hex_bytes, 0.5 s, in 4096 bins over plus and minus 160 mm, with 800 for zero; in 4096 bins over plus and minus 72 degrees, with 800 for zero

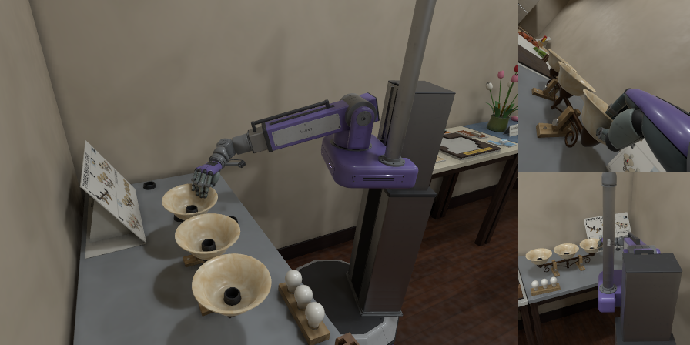R -180 566 959, -21 80 -56, -26 -60 -76, 0, tips 13 42 121, 20 57 122, 4 52 123, -13 53 120, -27 65 107. Base. Camera 726, 1 44 90, 100 -1 0

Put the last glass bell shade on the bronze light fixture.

8097DD833800800800FFC8117F980A800800800800800800800800800800800800800800800
